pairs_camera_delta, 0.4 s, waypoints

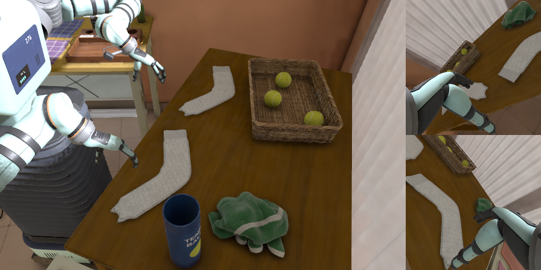R -227 69 752, 0 71 70, 100 3 -3, 81, tips 13 -10 103, 18 89 104, 3 90 105. L -191 -195 1003, 0 71 70, -100 -3 3, 81, tips 13 10 103, 18 -89 104, 3 -90 105. Base. Camera 1514, 0 -71 -70

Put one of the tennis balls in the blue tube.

R: position x=+1 y=+0 z=+1 rotation rx=+0.2 ry=+0.0 rz=-0.1 | L: position x=+1 y=+1 z=+1 rotation rx=-0.1 ry=+0.0 rz=+0.0 | base forward=+20 left=+18 turn_left=-5.3
